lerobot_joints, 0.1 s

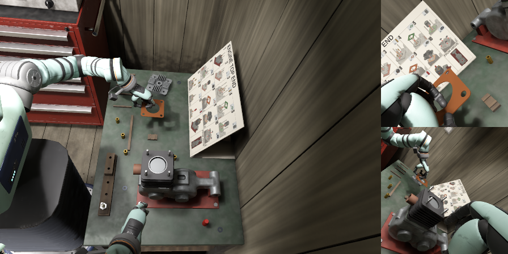R joints 59 43 6 111 135 -130 37, 475 -184 1081, 8 19 -98, 37 91 21, 49, tips 12 -3 105, 13 82 105, 6 37 62. L joints 27 52 2 134 88 -120 83, 456 279 917, 1 -8 -100, -100 -1 -1, 5, tips 15 -26 90, 15 -51 92, 5 -37 57. Torso joints 188. Base. Camera 512 -331 1797, 12 51 -85, 99 -2 13
{"right_j1.pos": 59.5, "right_j2.pos": 43.0, "right_j3.pos": 6.4, "right_j4.pos": 111.3, "right_j5.pos": 135.5, "right_j6.pos": -130.2, "right_j7.pos": 37.0, "right_grip.pos": 61, "right_thumb_x.pos": 12.4, "right_thumb_y.pos": -2.9, "right_thumb_z.pos": 104.7, "right_index_x.pos": 12.7, "right_index_y.pos": 81.5, "right_index_z.pos": 105.3, "right_middle_x.pos": 5.5, "right_middle_y.pos": 36.6, "right_middle_z.pos": 62.2, "left_j1.pos": 26.8, "left_j2.pos": 51.7, "left_j3.pos": 1.7, "left_j4.pos": 133.6, "left_j5.pos": 87.5, "left_j6.pos": -120.3, "left_j7.pos": 82.7, "left_grip.pos": 6, "left_thumb_x.pos": 14.7, "left_thumb_y.pos": -26.1, "left_thumb_z.pos": 89.6, "left_index_x.pos": 15.3, "left_index_y.pos": -50.7, "left_index_z.pos": 91.7, "left_middle_x.pos": 5.5, "left_middle_y.pos": -36.9, "left_middle_z.pos": 57.4, "t1.pos": 187.9, "forward.pos": 0.0, "left.pos": 0.0, "turn_left.pos": 0.0}

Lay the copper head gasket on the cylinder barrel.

{"right_j1.pos": 59.4, "right_j2.pos": 42.9, "right_j3.pos": 6.4, "right_j4.pos": 111.4, "right_j5.pos": 135.5, "right_j6.pos": -130.1, "right_j7.pos": 37.0, "right_grip.pos": 61, "right_thumb_x.pos": 12.6, "right_thumb_y.pos": -2.7, "right_thumb_z.pos": 104.8, "right_index_x.pos": 12.7, "right_index_y.pos": 81.7, "right_index_z.pos": 105.3, "right_middle_x.pos": 5.5, "right_middle_y.pos": 36.4, "right_middle_z.pos": 62.7, "left_j1.pos": 38.5, "left_j2.pos": 52.8, "left_j3.pos": -5.9, "left_j4.pos": 129.6, "left_j5.pos": 90.9, "left_j6.pos": -124.7, "left_j7.pos": 90.0, "left_grip.pos": 0, "left_thumb_x.pos": 14.7, "left_thumb_y.pos": -28.1, "left_thumb_z.pos": 89.6, "left_index_x.pos": 15.3, "left_index_y.pos": -45.7, "left_index_z.pos": 88.7, "left_middle_x.pos": 5.5, "left_middle_y.pos": -36.9, "left_middle_z.pos": 57.9, "t1.pos": 188.3, "forward.pos": -0.1, "left.pos": 0.1, "turn_left.pos": 0.0}
